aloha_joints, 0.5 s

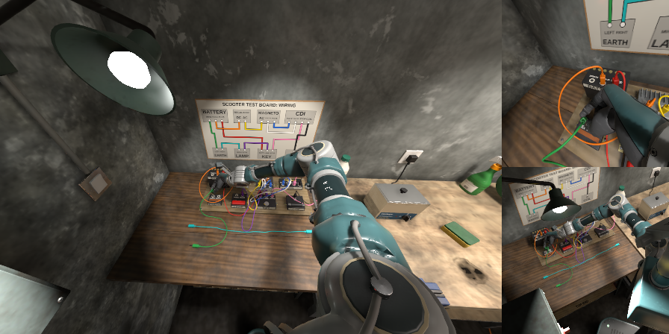R joints 75 52 -112 74 55 -8 107, 665 -257 88, 25 66 -70, 84 -51 -19, 0, tips 0 38 122, 17 51 125, 7 45 63, -10 43 56, -22 41 51. Torso joints 839. Base. Camera 120 -59 718, 58 -47 -66, -63 -77 0
[1.303, 0.916, -1.961, 1.294, 0.964, -0.145, 1.860, 0.00, 0.000, 0.038, 0.122, 0.017, 0.051, 0.125, 0.007, 0.045, 0.063, -0.010, 0.043, 0.056, -0.022, 0.041, 0.051, 0.839, 0.000, 0.000, 0.000]

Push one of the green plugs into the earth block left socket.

[1.303, 0.916, -1.961, 1.294, 0.964, -0.145, 1.860, 0.00, 0.016, 0.057, 0.117, 0.020, 0.034, 0.118, 0.007, 0.045, 0.064, -0.011, 0.042, 0.056, -0.022, 0.041, 0.050, 0.839, 0.000, 0.000, 0.000]
